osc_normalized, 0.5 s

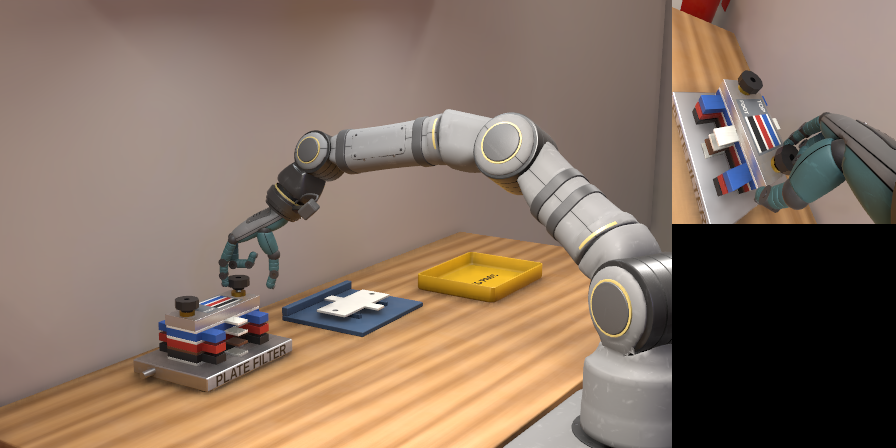R 664 -19 917, 0 0 -100, 86 51 0, 34, tips 12 10 105, 12 77 105, 5 36 62. Base. Camera -313 1111 1337, 57 -79 -22, -81 -59 0

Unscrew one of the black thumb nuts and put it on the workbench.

[-0.040, -0.138, 0.001, 0.000, 0.000, 0.000, 0.34, 0.000, 0.000, 0.000, 0.005, -0.035, -0.004, 0.000, 0.000, 0.000, 0.000, 0.000, 0.000]
